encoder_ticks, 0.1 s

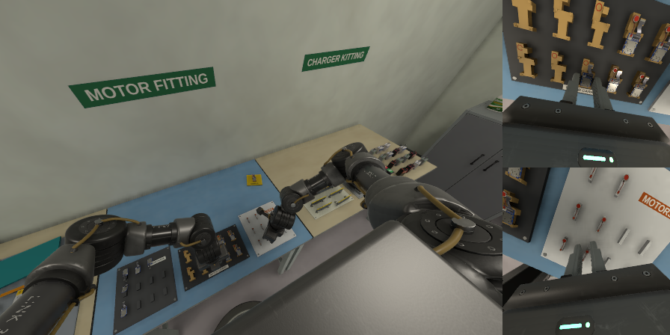R joints 62 43 -118 108 -33 -37 100, 386 -246 23, 19 15 -97, 63 -78 0, 16. L joints 65 -4 -117 86 -63 -28 0, 378 3 23, 9 0 -100, 0 -100 0, 25. Torso joints 905. Base. Camera 123 -36 797, 63 -31 -71, -44 -90 0
2753,2534,711,3279,1676,1631,3185,16,2785,2007,715,3026,1329,1725,2050,25,905,0,0,2048

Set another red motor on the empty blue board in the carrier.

2753,2534,711,3278,1677,1631,3185,4,2785,2007,715,3025,1330,1725,2050,28,905,0,0,2048
